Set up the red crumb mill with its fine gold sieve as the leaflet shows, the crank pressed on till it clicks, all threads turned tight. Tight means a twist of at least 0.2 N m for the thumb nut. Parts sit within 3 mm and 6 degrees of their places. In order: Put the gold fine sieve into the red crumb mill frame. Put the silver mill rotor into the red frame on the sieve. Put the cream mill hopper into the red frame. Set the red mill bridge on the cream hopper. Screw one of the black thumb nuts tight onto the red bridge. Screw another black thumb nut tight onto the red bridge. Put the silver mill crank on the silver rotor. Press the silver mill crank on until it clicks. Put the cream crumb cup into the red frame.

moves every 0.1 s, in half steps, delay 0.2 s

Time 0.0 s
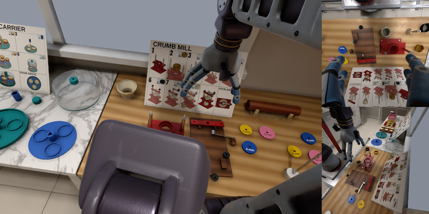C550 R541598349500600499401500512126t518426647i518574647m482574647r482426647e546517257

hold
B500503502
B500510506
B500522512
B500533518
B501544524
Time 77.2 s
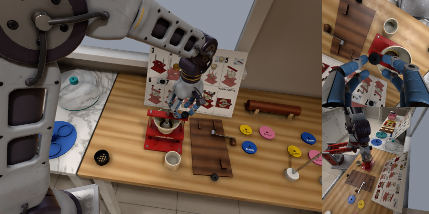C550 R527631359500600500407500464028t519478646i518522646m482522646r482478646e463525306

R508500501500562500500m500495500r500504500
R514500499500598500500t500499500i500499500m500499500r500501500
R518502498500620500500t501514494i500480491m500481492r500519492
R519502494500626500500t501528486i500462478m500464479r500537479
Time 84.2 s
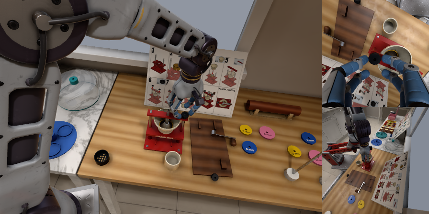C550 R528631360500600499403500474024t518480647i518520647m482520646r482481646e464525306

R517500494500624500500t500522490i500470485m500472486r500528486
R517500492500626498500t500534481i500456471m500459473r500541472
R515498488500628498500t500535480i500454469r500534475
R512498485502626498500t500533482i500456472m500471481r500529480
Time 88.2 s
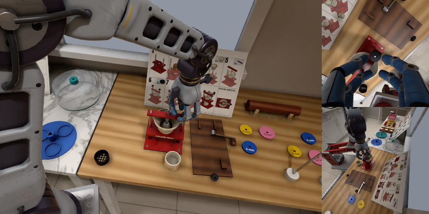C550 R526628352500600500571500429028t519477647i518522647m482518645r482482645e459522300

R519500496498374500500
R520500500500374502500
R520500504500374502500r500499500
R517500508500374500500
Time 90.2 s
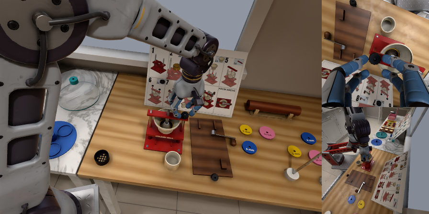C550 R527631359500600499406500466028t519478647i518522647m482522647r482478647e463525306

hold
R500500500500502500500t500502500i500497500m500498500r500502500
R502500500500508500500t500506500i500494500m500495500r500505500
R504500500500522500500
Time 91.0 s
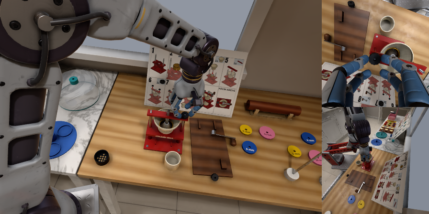C550 R529631360500600499400500499024t519479647i518519648m482516647r482484647e464525306

R517500492500616500500t500532485i500458476m500464477r500536477
R515500490500616500500t500539476i500449462m500457466r500543466
R511500487500616498500m500465472r500536472
R508500485500616498500t500538477i500449462m500465473
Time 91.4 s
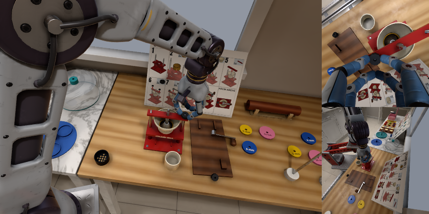C550 R532631358499600499430500572019t518483646i518518647m482504641r482495641e466526306

R504498484500616500500t500537477i500448461
R502498484500616500500
R498500484500616500500
R496498483500616498500
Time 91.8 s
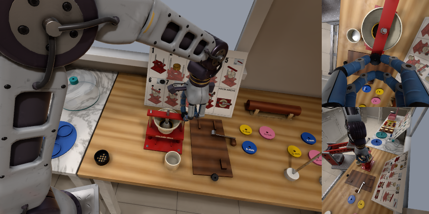C550 R533631355500600499504501600019t518483646i518518647m482504641r482495641e466525305

R492498485500616500500
R489498487500616500500
R487498489500616500500
R485498490500612498500
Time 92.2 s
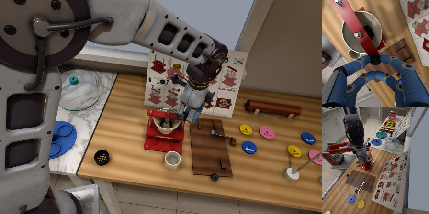C550 R532631352500600499575501566019t518483646i518518647m482504641r482495641e464524303

R486500495500596500500
R488498497500578500500
R490498499500566500500
R490498499500564500500
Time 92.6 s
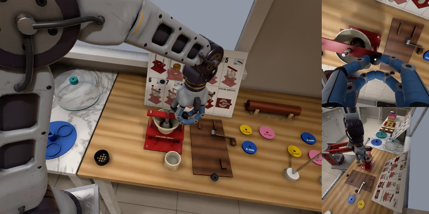C550 R529631351500600499600500504019t518483646i518518647m482504641r482495641e462523302

R490498501502564500500
R490498501502564500500
R490498503500564500500
R491498505500564500500
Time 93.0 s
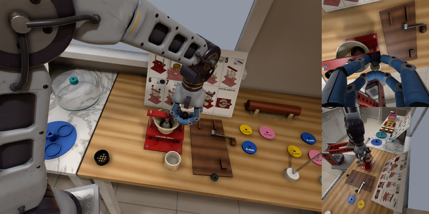C550 R527631351500600499592500461019t518483646i518518647m482504641r482495641e461523301

R491498505500564500500
R491498505500564500500
R493498507500564500500
R493498507502564500500
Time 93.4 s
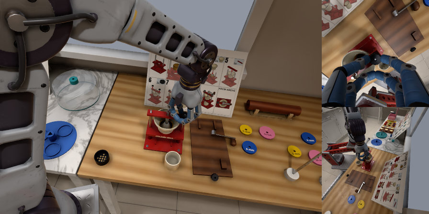C550 R526631352500600499570499429019t519483646i518518647m482504641r482495641e461523302

R495498508502566500500
R495498510500566500500
R497498510500564500500
R497498510500564500500
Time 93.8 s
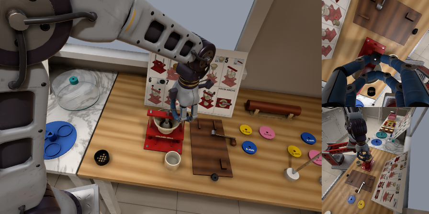C550 R525631354500600499526499403019t518483646i518518647m482504641r482495641e460523302

R499498510500564500500
R499498510500566500500
R501498510500566498500
R501498508500562498500
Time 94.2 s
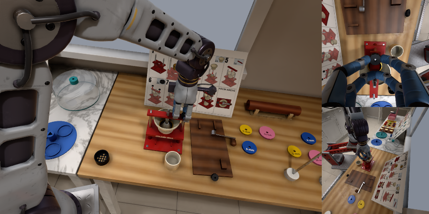C550 R525631356500600499482499402019t518483646i518518647m482504641r482495641e461523303

R501498506500548500500
R500498504502534500500
R500500500500498500500
hold
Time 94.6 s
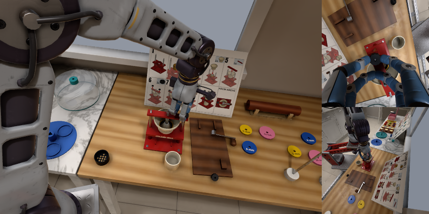C550 R525632357500600499450499413019t517483646i518518647m482504641r482495641e462524304

hold
hold
hold
R500486500t501534481i499452466m500467476r500533476
R500470500500502500500t501516493i499475489m500484491r500516491
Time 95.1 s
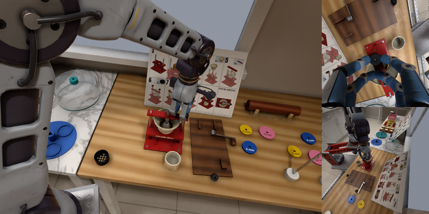C550 R525632357500600499456499410019t518483646i518518647m482504641r482495641e462524304

R500450498504508498500t500500499i500499500m500499500r500501500
R503440494510518499500t500497501i500501501m500501500r500499500
R519472474520534502500t500486504i500515504m500508502r500492502
R538506448528546503500t500489502i500513501m500514503r500486503
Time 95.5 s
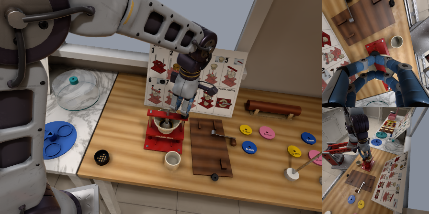C550 R525624357500600502451502413009t518486644i518511645m482506642r482493642e458522301

R552534429528546503500t500489501i500511500m500518504r500483504
R556544423524538504500t500493501i500508500r500486503
R558552424521534506500t500497500m500509501
R558554422523536508500
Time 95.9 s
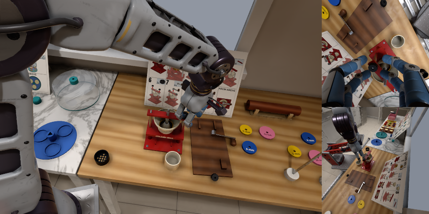C550 R534628345500598520427514433036t518473647i518525647m482523646r482478646e460521294

R556556423523538510500m500502500r500498500
R556554423525538511500
R554558425525536513500r500499500
R554562425523536512500
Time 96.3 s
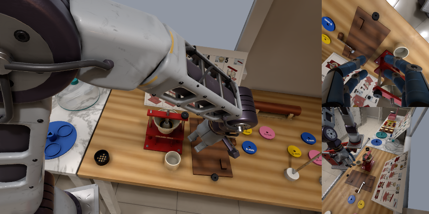C550 R546639330501593536412517456038t518473646i518527647m482526646r482474647e471524289

R551570433522536516500
R544574440526538519500
R535576453526536521500
R521568468524532519500
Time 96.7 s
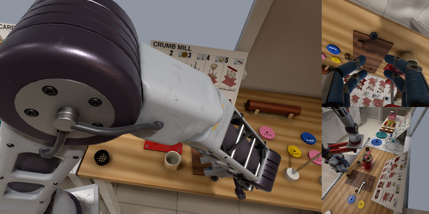C550 R556652317501586551402511483038t518473646i518527647m482526646r482473647e488532281

R512554483519524514500
R505536492513516511500
R502518498505508507500
hold
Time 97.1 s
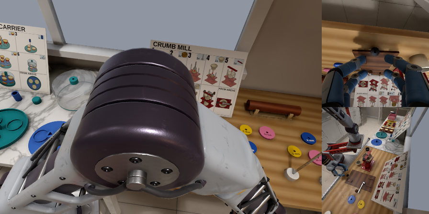C550 R559663313502578562400501502038t518473646i518527647m482526646r482473647e499540276

hold
R499510510500500498500t500501500i500498500m500499500r500502500
R498520520500500496500t500503499i500495499m500496499r500505499
R499528528500500496500t500516495i500477492m500478493r500522492
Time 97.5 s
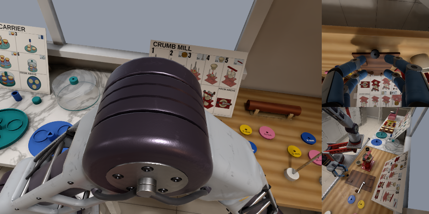C550 R560664313502578563400500503038t518473646i518527647m482526646r482474647e500541276

R501530528500502496500t500502500i500498500m500499500r500501500
R499528524t500509498i500487496m500487496r500513496
R498522518t500493503i500510504m500510504r500490504
R499512510
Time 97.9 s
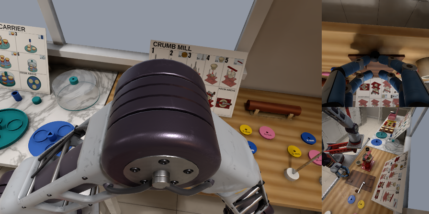C550 R560670319505578563400503504019t518481645i518516644m482517644r482484644e503544279

Rt500494502i500510503r500490503
hold
Rt500499500i500502500
Rt500501500
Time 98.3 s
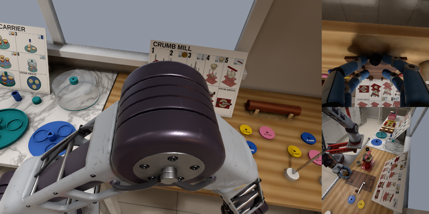C550 R559672320505578563400503504032t518476647i518524647m482523647r482477646e503545280

R500500500i500499500
hold
hold
R500500500496502496500
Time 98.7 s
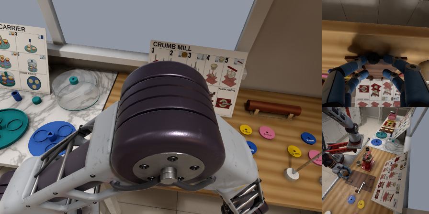C550 R559672320505578563400503504032t518476647i518524647m482524647r482476647e503545280

R500500502493506493500
R500500504487510489500
R500500504483512486500
R498500504482514484500
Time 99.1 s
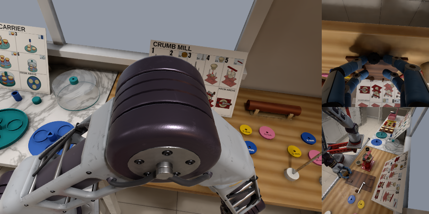C550 R560672320510580559401507508031t518476647i518524647m482524647r482476647e501542281

R498500502483514486500
R498502502487512489500
R500502502491508491500
R500502502494504495500
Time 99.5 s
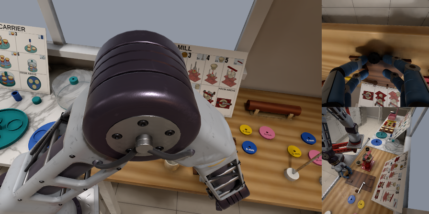C550 R560672321522584549403517514031t518476647i518524647m482524647r482476647e497539284

hold
hold
Ri500501501
R502502500498500500500
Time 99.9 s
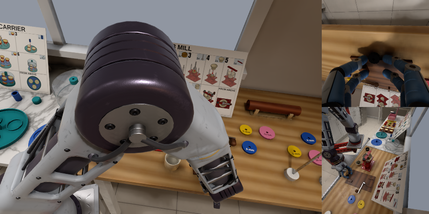C550 R560672321526585545403520516031t518476647i518523646m482524647r482476647e495538286

R502502502496498504500
R502504504491498507500i500501501
R504504504487498513500i500502501
R506504505482498516500
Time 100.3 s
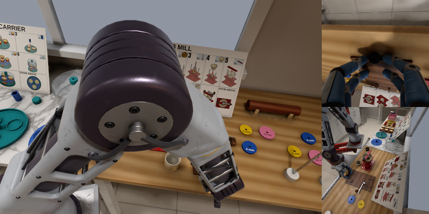C550 R560672321523587543403519515030t518476647i518523646m482524647r482476647e495538287

R508506505480496518500
R505506507480496518500
R506506505482498514500
R504504502489500509500i500502500
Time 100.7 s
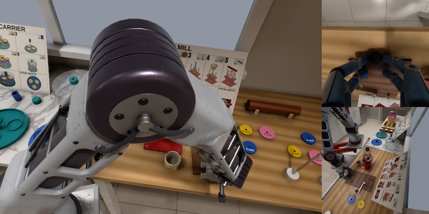C550 R560673321512594531401509511031t518476647i518524647m482524647r482477646e496539291

Rr500497501
R500504500498500502500
Ri500499500r500494502
hold
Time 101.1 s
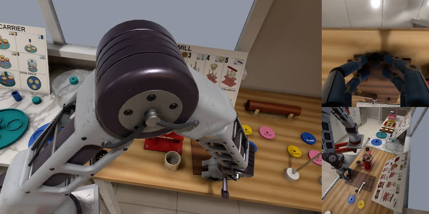C550 R561673322508596526401506511033t518476647i518525647m482524647r482480645e497540292

Rt500501500m500499500r500495502
Rt500504500i500496500m500495500r500501502
Rt500505500i500494500m500494500r500503501
Rt500505500i500494500m500494500r500503501
Rt500505500i500494500m500495500r500503500
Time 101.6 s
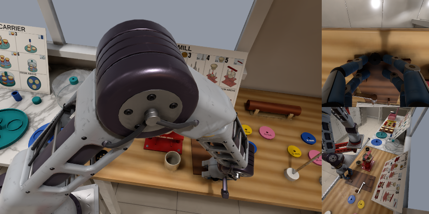C550 R561673322508596526401506511028t518479647i518523647m482521647r482481646e497540292

Rt500504498i500493498m500494498r500506498
Rt500511495i500483493m500485493r500515493
Rt500517492i500474488m500478489r500522489
Rt500518492i500474488m500481490r500519490
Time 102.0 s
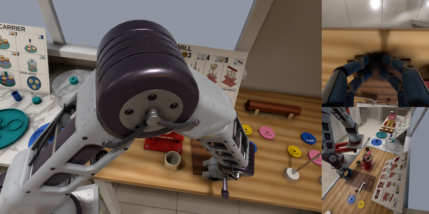C550 R561674322508596526401505511021t518482646i518520647m482512645r482489644e497540293

Rt500512495i500482493m500494498r500506498
Rt500507498i500489496m500501501r500499501
hold
hold
R498486496
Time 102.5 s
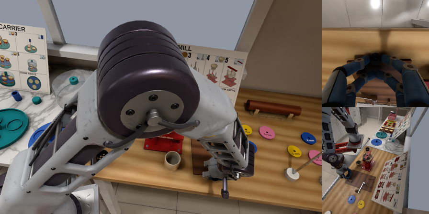C550 R561674322508596526401505511021t518482646i518519646m482507643r482493643e497540293

R499470492500496500500
R499456492498484496500
R499452494495466491500
R496448496492438483500
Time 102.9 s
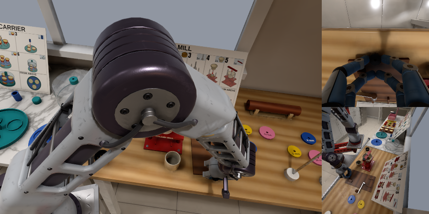C550 R560670321508596526401506509021t518481647i518519646m482507643r482493643e494538291

R496450500488412479500
R489456505486396476500t500510496i500488496m500498499r500502499
R481460508486392476500t500512496i500485495m500495498r500505498
R471462511488390477500t500513495i500483494m500493497r500507497
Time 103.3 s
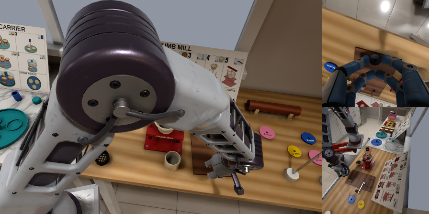C550 R560660320507597524409517461021t518481647i518519646m482507643r482493643e487533291

R460460516488390477500t500515494i500480492m500491496r500509496
R446458520488390479500t500516493i500477490m500489494r500511494
R435454523488390479500t500518492i500475489m500487493r500513493
R429454527488390479500
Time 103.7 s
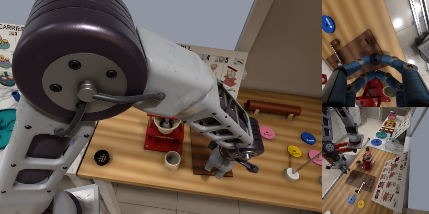C550 R553652322506598521465522409020t518483646i518519646m482506643r482494642e478528291

R429456527488388481500
R435462527488388483500
R441466526490388483500
R445466528490388483500
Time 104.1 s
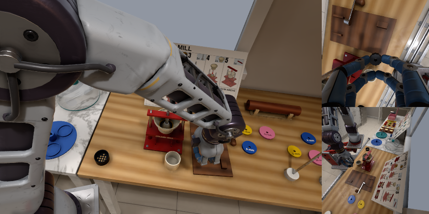C550 R539643327505598517542514410020t518483646i518519646m482506642r482495642e464522291

R447466531490388485500
R448468535489388487500
R452468535491388487500
R454466537491388487500
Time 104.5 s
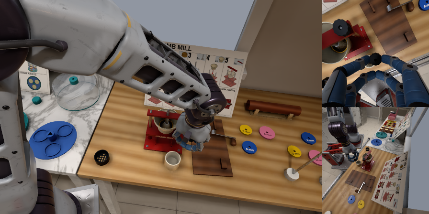C550 R528636333505599514594500466020t518483646i518519646m482506642r482495642e454519290

R456466540491388489500
R457466544491388489500
R459466544491388491500
R461466548491388491500
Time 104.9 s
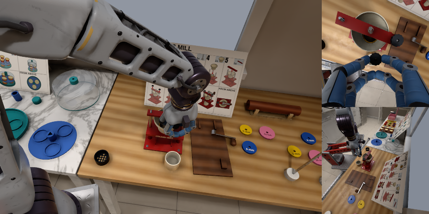C550 R518629341503599511590492543020t518483646i518519646m482506642r482495642e448518290

R463466550493388491500
R460468554493388493500
R460470556492386495500
R464476557492386495500
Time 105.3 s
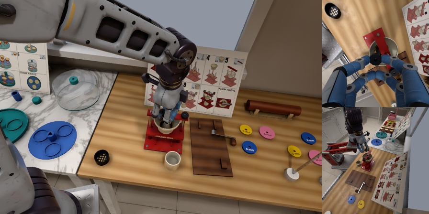C550 R510622350503600508533492594020t518483646i518519646m482506642r482495642e444517290

R469482551494388495500
R472494541494388497500
R476502534494386497500
R481514528494386497500
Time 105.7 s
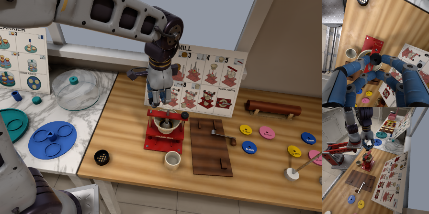C550 R503618361502600504456497590020t518483646i518519646m482506642r482495642e444518294

R486520521494390499500
R491526513494402499500
R497528508496418500500
R498528504498444502500
